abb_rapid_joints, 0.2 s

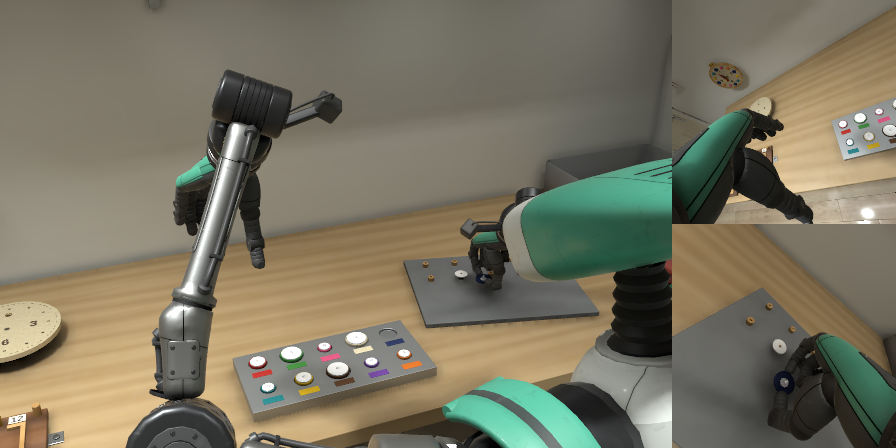R joints 100 66 -83 112 -124 77 -113, 582 -280 866, 0 1 -100, 95 -31 0, 13, tips 17 27 106, 17 67 107, 6 44 68, -10 41 60, -21 41 55. L joints 121 59 -49 102 84 -115 38, 467 284 1185, 0 0 -100, -100 0 0, 96, tips 15 12 123, 21 -106 124, 4 -106 125, -13 -107 122, -28 -104 102. Torso joints 147. Base. Camera -242 613 1578, 75 -50 -44, -57 -82 -3
T_ROB_R: MoveAbsJ [99.8,66.3,-83.0,111.9,-124.3,76.7,-112.9], vmax, fine, tool0;
T_ROB_R: g_MoveTo 13.0;
T_ROB_R: Set_thumb [17.1,27.4,105.9];
T_ROB_R: Set_index [17.4,66.7,107.0];
T_ROB_R: Set_middle [6.3,44.2,67.8];
T_ROB_R: Set_ring [-9.6,41.4,60.0];
T_ROB_R: Set_little [-21.4,40.5,54.5];
T_ROB_L: MoveAbsJ [121.2,58.9,-48.8,101.9,83.8,-114.7,37.8], vmax, fine, tool0;
T_ROB_L: g_MoveTo 96.0;
T_ROB_L: Set_thumb [15.0,12.0,123.1];
T_ROB_L: Set_index [21.1,-105.7,124.2];
T_ROB_L: Set_middle [4.0,-106.2,125.3];
T_ROB_L: Set_ring [-12.5,-106.9,121.5];
T_ROB_L: Set_little [-28.1,-104.4,102.2];
Set_torso [147.1];
Set_base [0.0,0.0,0.0];

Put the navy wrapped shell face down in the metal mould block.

T_ROB_R: MoveAbsJ [101.2,64.1,-81.7,112.7,-122.2,77.8,-115.3], vmax, fine, tool0;
T_ROB_R: g_MoveTo 10.1;
T_ROB_R: Set_thumb [17.2,28.9,105.4];
T_ROB_R: Set_index [17.7,64.5,106.4];
T_ROB_R: Set_middle [6.3,44.3,67.8];
T_ROB_R: Set_ring [-9.7,41.6,59.8];
T_ROB_R: Set_little [-21.1,40.5,54.4];
T_ROB_L: MoveAbsJ [121.2,59.0,-48.8,101.9,83.8,-114.7,37.8], vmax, fine, tool0;
